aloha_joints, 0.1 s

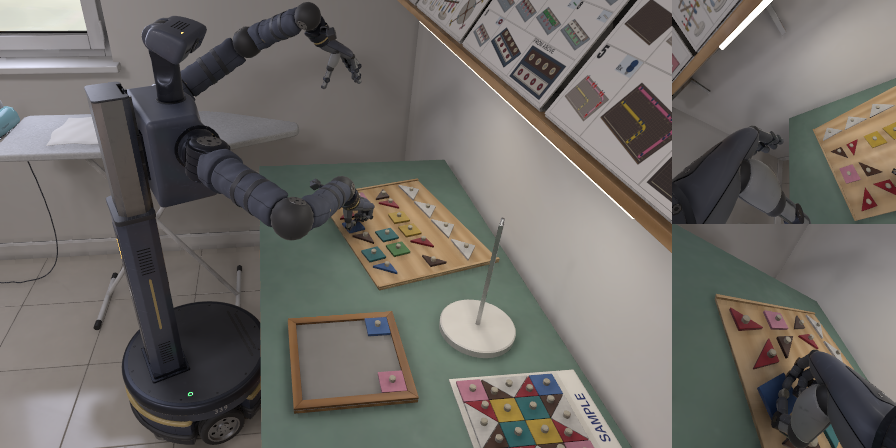R joints 80 78 -98 119 65 -37 21, 481 -293 834, 4 2 -100, 88 48 4, 3, tips 18 33 107, 18 59 108, 7 43 74, -10 40 66, -22 39 59. L joints 118 -1 -74 68 76 -101 67, 538 -91 1218, 0 0 -100, -100 0 0, 96, tips 15 12 123, 21 -106 124, 4 -106 125, -13 -107 122, -28 -104 102. Torso joints 624. Base. Camera -251 -1422 1740, 42 72 -56, 87 -49 2
[2.066, -0.025, -1.299, 1.188, 1.324, -1.766, 1.169, 1.00, 0.015, 0.012, 0.123, 0.021, -0.106, 0.124, 0.004, -0.106, 0.125, -0.013, -0.107, 0.122, -0.028, -0.104, 0.102, 1.397, 1.369, -1.717, 2.073, 1.141, -0.650, 0.370, 0.04, 0.018, 0.033, 0.107, 0.018, 0.059, 0.108, 0.007, 0.043, 0.074, -0.010, 0.040, 0.066, -0.022, 0.039, 0.059, 0.624, 0.000, 0.000, 0.000]

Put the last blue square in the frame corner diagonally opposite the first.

[2.066, -0.025, -1.299, 1.189, 1.324, -1.767, 1.169, 1.00, 0.015, 0.012, 0.123, 0.021, -0.106, 0.124, 0.004, -0.106, 0.125, -0.013, -0.107, 0.122, -0.028, -0.104, 0.102, 1.402, 1.372, -1.712, 2.076, 1.150, -0.660, 0.365, 0.00, 0.018, 0.036, 0.104, 0.019, 0.054, 0.105, 0.007, 0.043, 0.071, -0.010, 0.040, 0.063, -0.021, 0.040, 0.057, 0.624, 0.000, 0.000, 0.000]
